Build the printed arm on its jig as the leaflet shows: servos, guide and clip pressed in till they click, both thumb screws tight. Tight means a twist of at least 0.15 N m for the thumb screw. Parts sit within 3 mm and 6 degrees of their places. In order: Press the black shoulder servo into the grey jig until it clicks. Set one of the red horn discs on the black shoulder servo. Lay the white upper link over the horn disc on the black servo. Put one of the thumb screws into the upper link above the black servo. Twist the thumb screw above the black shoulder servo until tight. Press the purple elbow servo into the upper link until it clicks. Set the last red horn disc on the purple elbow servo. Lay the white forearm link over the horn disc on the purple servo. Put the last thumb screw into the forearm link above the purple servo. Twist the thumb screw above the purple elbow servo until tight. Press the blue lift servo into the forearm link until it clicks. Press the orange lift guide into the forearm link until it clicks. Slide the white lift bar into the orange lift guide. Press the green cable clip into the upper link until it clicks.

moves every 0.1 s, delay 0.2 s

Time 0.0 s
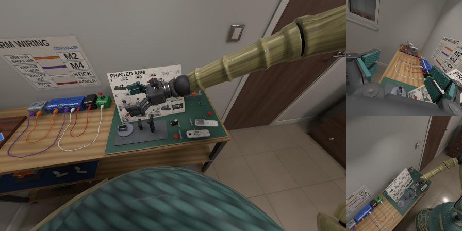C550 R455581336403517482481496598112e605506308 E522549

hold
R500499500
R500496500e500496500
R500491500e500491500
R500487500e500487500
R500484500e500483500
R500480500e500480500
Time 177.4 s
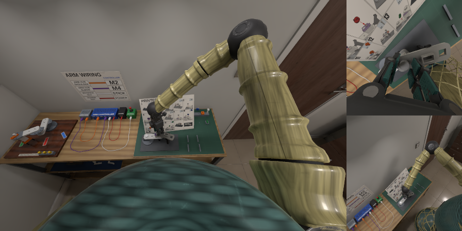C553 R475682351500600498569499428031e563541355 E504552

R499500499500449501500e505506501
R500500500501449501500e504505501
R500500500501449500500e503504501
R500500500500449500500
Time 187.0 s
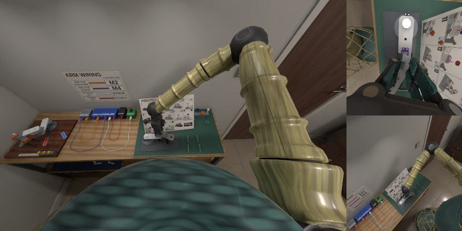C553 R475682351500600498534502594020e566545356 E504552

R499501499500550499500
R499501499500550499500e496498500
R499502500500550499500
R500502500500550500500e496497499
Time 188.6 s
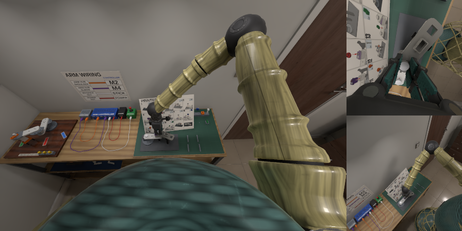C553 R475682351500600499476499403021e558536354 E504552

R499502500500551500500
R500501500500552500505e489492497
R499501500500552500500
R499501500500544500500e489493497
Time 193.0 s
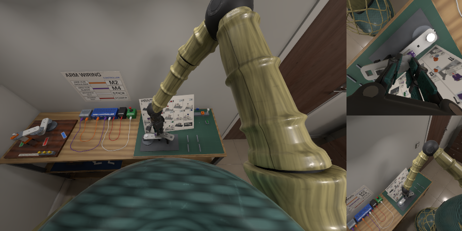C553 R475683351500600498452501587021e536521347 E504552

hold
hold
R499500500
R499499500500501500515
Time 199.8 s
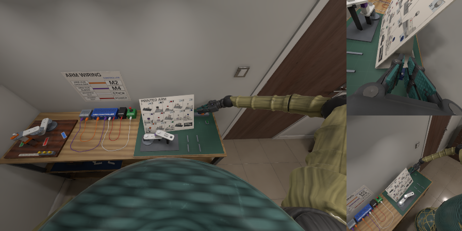C553 R555684397422561515519500598011e659576308 E504552

R462487466500503500500
R460489469500503500500
R458490471499503500500
R458490472499503500500
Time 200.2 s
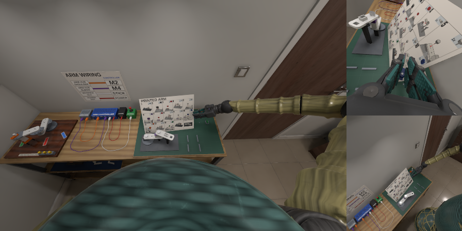C553 R541677380423561520525500597011e659569308 E504552

R457490472500503500500
R456490471500503499500
R456490471500503499500
R457491472500503500500e470486527
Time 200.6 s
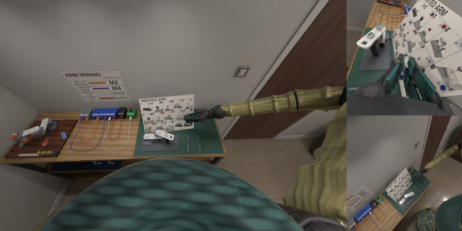C553 R522673368424561523530501595011e650561318 E504552

R457492472500503500500e467489528
R457493472500503500500
R458495472500503500500
R460498474500503500500
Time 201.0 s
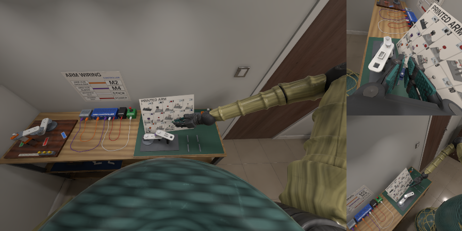C553 R503669356426562527534501594011e636556330 E504552

R470506480500502500500
R483511488500501500500
R493508495
hold
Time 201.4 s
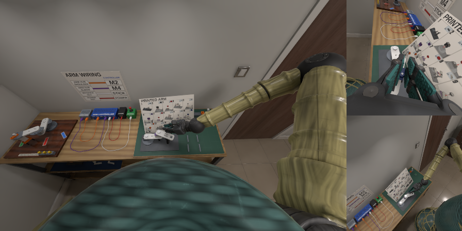C553 R489670346427562530538500593011e625560339 E504552

hold
hold
R500502499499501500500
R501505499
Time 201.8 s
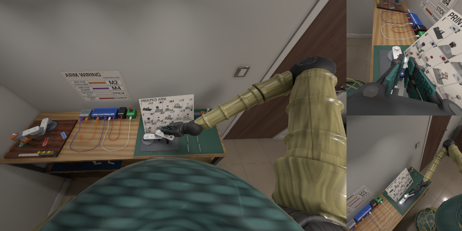C553 R487671346427562530538501593011e624561340 E504552

R501505500
R500504500500500499500
hold
hold
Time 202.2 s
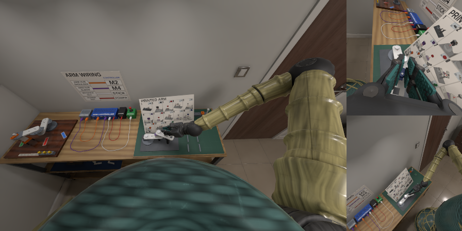C553 R488673345427562530539501592011e623562340 E504552

R500500500
R500500500
hold
R499501500
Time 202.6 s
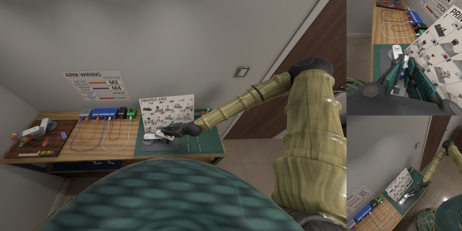C553 R488673345428562530539501592011e623562340 E504552

R499502500
R500502500
R500502500
R500502500
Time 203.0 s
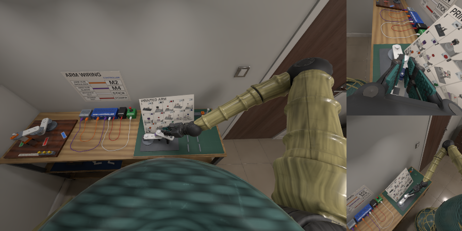C553 R488674346428562530539501592011e623563340 E504552

R500502500
hold
hold
hold
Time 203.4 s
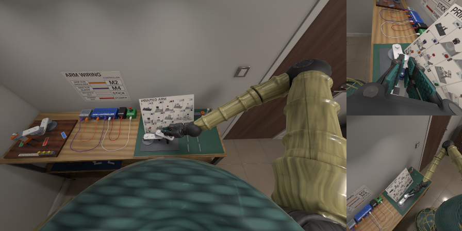C553 R488675346428562530539501592011e623564340 E504552

R499503500
R499506500
R500506500
R500504500
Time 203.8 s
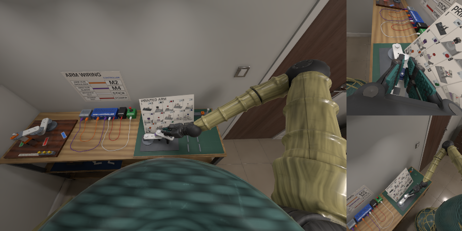C553 R488676346428562530539501592011e623565341 E504552

R500503499
R499504499
hold
R499504500
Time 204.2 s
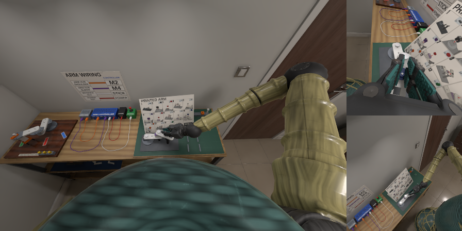C553 R488677346428562530539501592011e623567341 E504552

hold
hold
R499502500
R499501500
R499500500
R499499499
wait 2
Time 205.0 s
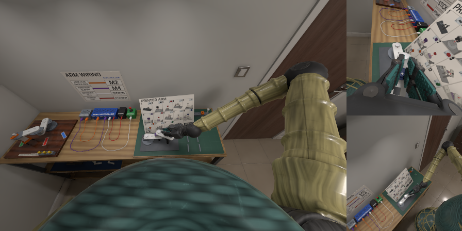C553 R488677346428562530539501592011e623566340 E504552

R500500500
Re498497501
hold
hold
R500499500500500500514
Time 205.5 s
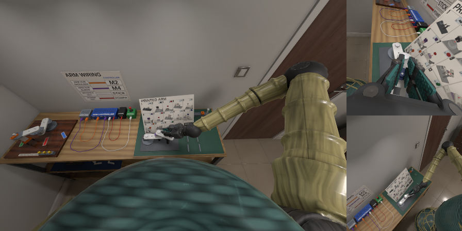C553 R488677346428562530539501592011e622565341 E504552

R500499500500500500511
hold
hold
hold
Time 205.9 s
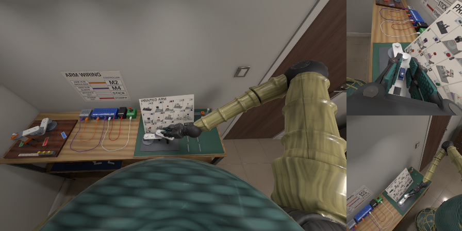C553 R488677346428562530539501592022e623565341 E504552

hold
R500487500
R504476503
R518479511500498500500
R532489520500496500500
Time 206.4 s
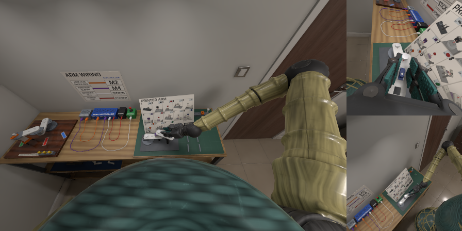C553 R488673346428562530539501592022e623560339 E504552

R541497525500495500500
R544504527500495500510
R543507527500495500500
R542507527500495499513
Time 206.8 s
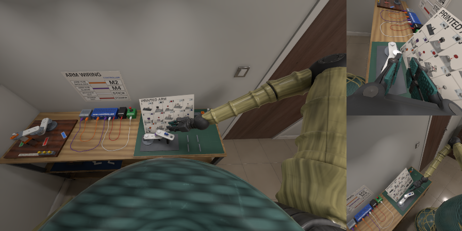C553 R502669354426562526533501594022e639556328 E504552

R542507527500495499500
R543508527500495500508
R544509527500495500500
R544509527500495500508e519517480
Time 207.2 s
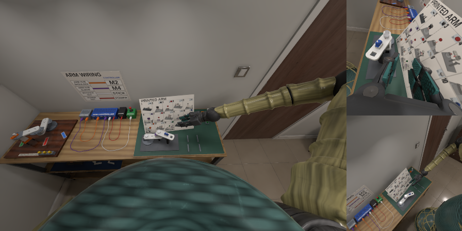C553 R522672366425563520526501597039e652560316 E504552

R541508527500495500500e516516483
R541510527500495499500e511515488
R539510530500495499500e506515494
R537512532500495499500e501516499
